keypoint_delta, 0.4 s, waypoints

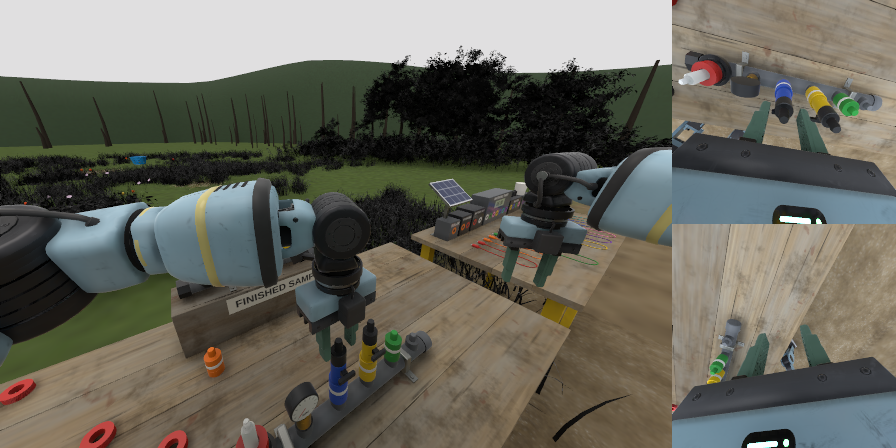R 381 270 385, 1 100 0, 95 -1 -32, 45. L 3 313 265, 1 100 0, 82 -1 57, 38. Base. Camera 500, 0 37 93, 100 0 0

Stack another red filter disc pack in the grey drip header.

R500500500 L445442503501501500501500500 B500500500
